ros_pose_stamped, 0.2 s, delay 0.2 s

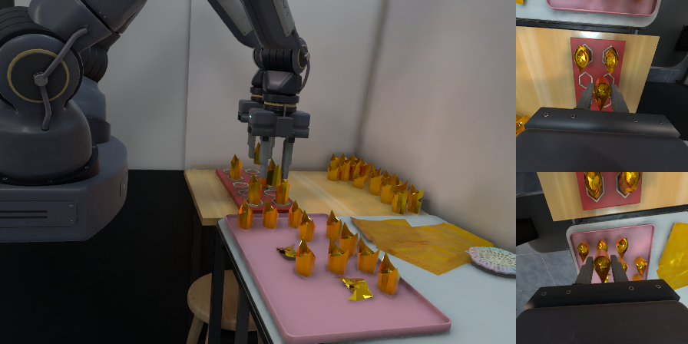R 459 -37 116, 0 0 -100, 100 -3 0, 32. L 477 139 117, 0 0 -100, -100 3 0, 31. Base. Camera 201 -862 322, 26 94 -24, 97 -25 8
right_pose: {position: {x: 0.4593, y: -0.0369, z: 0.1160}, orientation: {x: -0.716, y: -0.698, z: 0.003, w: 0.001}}
right_gripper: {position: 0.0315}
left_pose: {position: {x: 0.4767, y: 0.1394, z: 0.1168}, orientation: {x: -0.698, y: 0.716, z: 0.001, w: 0.002}}
left_gripper: {position: 0.0312}
base: {forward: 0.0000, left: 0.0000, turn_left: 0.000}

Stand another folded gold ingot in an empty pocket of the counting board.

right_pose: {position: {x: 0.4597, y: 0.0676, z: 0.1169}, orientation: {x: -0.712, y: -0.702, z: 0.000, w: 0.001}}
right_gripper: {position: 0.0312}
left_pose: {position: {x: 0.5021, y: 0.2277, z: 0.1170}, orientation: {x: -0.702, y: 0.712, z: 0.000, w: 0.006}}
left_gripper: {position: 0.0306}
base: {forward: -0.0001, left: 0.0000, turn_left: 0.000}
